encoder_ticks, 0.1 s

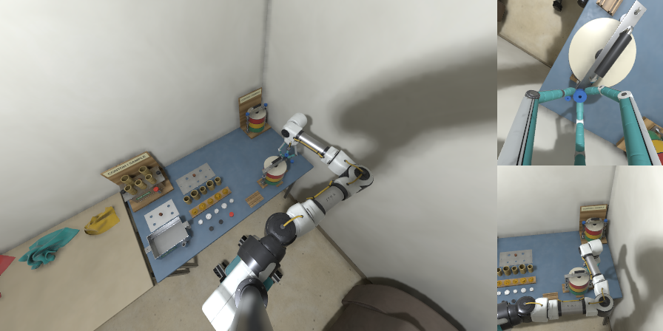R joints 89 110 -86 110 91 -92 8, 281 -675 201, -1 0 -100, 99 -12 -1, 21, tips 0 -17 199, 15 9 199, -15 8 199. Torso joints 392. Base. Head -46 59. Camera 35 -61 1102, 36 -37 -86, -72 -69 0
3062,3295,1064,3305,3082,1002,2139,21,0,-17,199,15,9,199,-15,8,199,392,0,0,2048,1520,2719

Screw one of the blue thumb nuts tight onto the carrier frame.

3058,3295,1061,3303,3082,1009,2203,7,0,-5,195,0,-2,193,-1,-2,193,392,0,0,2048,1521,2719
